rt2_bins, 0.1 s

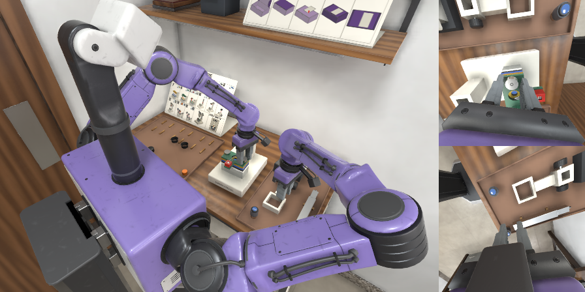R 450 -171 172, 0 0 -100, 100 0 0, 22. L 511 54 138, 1 0 -100, -99 11 -1, 35. Base. Camera -64 -403 812, 53 55 -64, 72 -69 0

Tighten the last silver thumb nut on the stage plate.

0 128 128 128 128 128 128 195 128 128 128 128 128 88 208 128 128 128
